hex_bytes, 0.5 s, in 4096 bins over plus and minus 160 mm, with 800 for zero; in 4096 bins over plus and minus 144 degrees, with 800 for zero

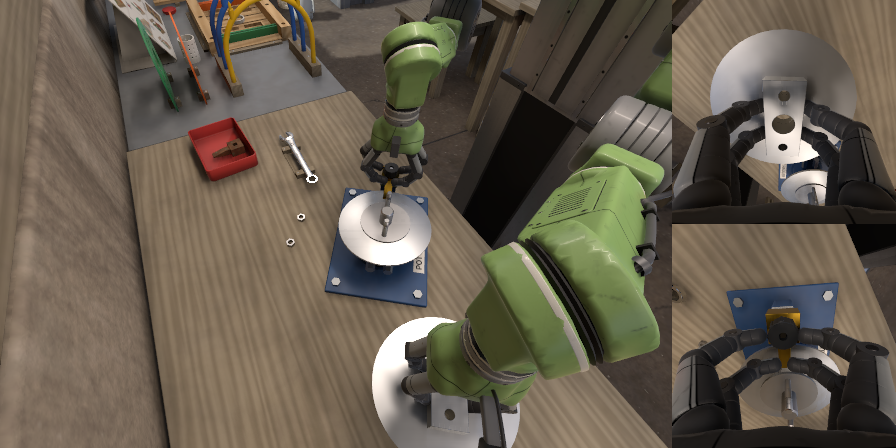R 110 503 491, 0 100 0, 98 0 -21, 30, tips 19 -24 131, 18 21 131, -18 11 131, -18 -11 131. L 133 442 86, 0 100 0, -99 0 16, 35, tips 18 25 146, 18 -26 146, -18 -26 146, -18 25 146. Base. Camera 1416, 0 80 60, 100 0 0

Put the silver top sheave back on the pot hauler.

82279780180080198DED880087C7DF8007977D88007937C38008677C3800800800800800800D79800800800800800800800800800800800800800800800
